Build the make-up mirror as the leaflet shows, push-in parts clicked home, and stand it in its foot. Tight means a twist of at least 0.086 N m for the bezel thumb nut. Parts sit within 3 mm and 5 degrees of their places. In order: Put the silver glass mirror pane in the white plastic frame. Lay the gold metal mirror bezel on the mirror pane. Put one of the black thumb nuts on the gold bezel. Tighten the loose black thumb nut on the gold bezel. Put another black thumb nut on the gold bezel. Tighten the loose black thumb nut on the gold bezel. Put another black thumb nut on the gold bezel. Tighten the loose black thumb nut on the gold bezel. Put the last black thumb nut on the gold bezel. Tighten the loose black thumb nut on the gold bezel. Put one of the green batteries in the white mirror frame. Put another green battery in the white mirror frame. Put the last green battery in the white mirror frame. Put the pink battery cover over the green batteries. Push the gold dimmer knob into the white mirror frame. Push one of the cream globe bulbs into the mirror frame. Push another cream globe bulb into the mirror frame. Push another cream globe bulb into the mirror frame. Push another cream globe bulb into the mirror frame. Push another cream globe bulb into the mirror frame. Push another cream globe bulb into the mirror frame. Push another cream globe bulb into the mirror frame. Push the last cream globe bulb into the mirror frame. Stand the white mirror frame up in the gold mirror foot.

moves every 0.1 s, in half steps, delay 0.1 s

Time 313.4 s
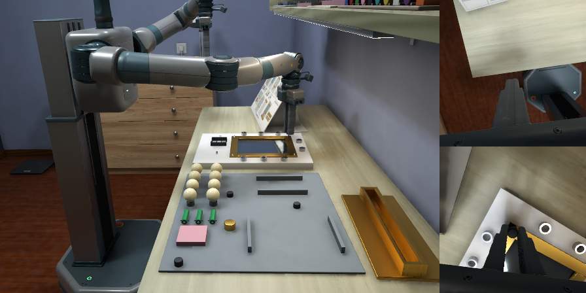C521 R563614591500600500532500405018e499544534 L483552692500600500496500400000e446511764

R497510500e502502509
hold
R498504497
R498498497
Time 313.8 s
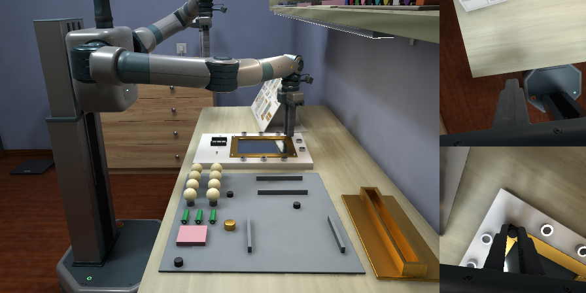C521 R563616591500600500532500405018e499545534 L483552692500600500496500400000e446511764

hold
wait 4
R499500498500500500504
R497500500500508500500
R497500500500546500500
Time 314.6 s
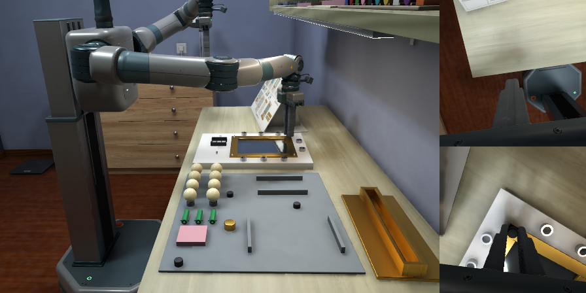C521 R563616591500600500532500405018e499545534 L483552692500600500496500400000e446511764

R499500498500592500500
R498500497500628500500
R498500497500644500500
R498500497500650500500
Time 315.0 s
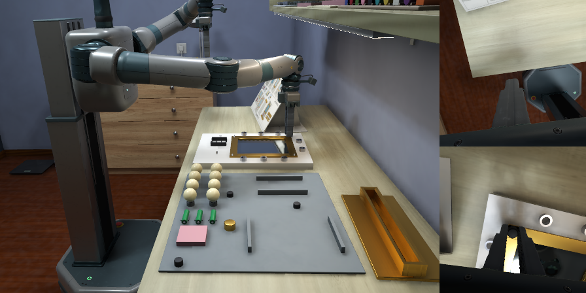C521 R563616591500600500493500400018e499546534 L483552692500600500496500400000e446511764

R498500497500650500500e502508509
R498500497500650500500
R498500497500650500500
R498500497500650500500e502508509
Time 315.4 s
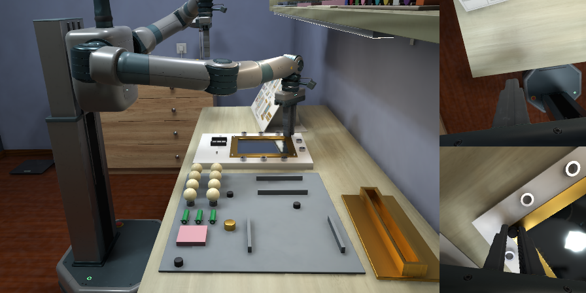C521 R563616592500600500421501439018e499547534 L483552692500600500496500400000e446511764

R498500497501652502500
R496500498501652502500e502506509
R496500498501650502500
R496500498498650501500
